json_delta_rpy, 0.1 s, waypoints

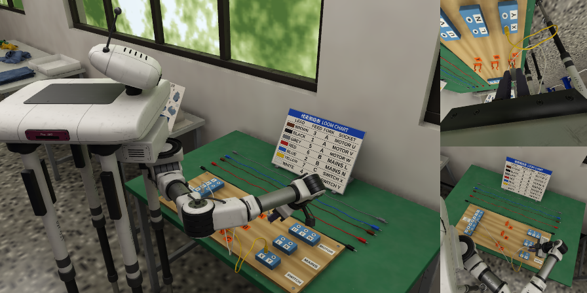R 621 -64 226, -51 31 -80, -51 -86 -1, 12. Base. Camera 608 -1119 1080, -13 87 -48, 99 12 -5

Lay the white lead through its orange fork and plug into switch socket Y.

{"arm": {"position": {"x": 2.7, "y": 0.7, "z": -24.7}, "rotation": {"roll": -0.9, "pitch": -1.4, "yaw": -0.1}, "grip": 0.00}, "base": {"forward": -0.2, "left": -0.3, "turn_left": 0.0}}
